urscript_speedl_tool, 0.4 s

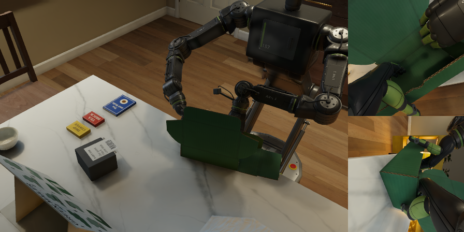R 49 918 962, -26 63 -73, 94 0 -33, 4, tips 15 39 123, 22 58 124, 4 58 123, -13 58 121, -28 59 109. L 217 937 975, -2 100 5, 37 -4 93, 96, tips 15 11 123, 21 -102 125, 5 -105 125, -13 -104 122, -28 -102 103. Base. Camera 1713, 0 64 77, 100 -1 0

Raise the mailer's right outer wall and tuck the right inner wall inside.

speedl(in_tool([0.000, 0.000, -0.001, 0.00, 0.00, 0.00]), a=5) # right
rq_move(255) # right
set_thumb([0.002, 0.002, 0.001]) # right
set_index([-0.002, -0.005, 0.000]) # right
set_middle([-0.001, -0.004, 0.000]) # right
set_ring([0.000, 0.000, 0.000]) # right
set_little([0.000, -0.005, 0.000]) # right
speedl(in_tool([0.000, 0.000, 0.010, 0.00, 0.00, -0.02]), a=5) # left
rq_move(1) # left
set_thumb([-0.001, -0.005, 0.002]) # left
set_index([0.001, -0.003, -0.002]) # left
set_middle([0.000, 0.000, 0.000]) # left
set_ring([0.000, 0.000, 0.000]) # left
set_little([0.000, 0.000, 0.000]) # left
set_base([0.000, 0.000, 0.000])
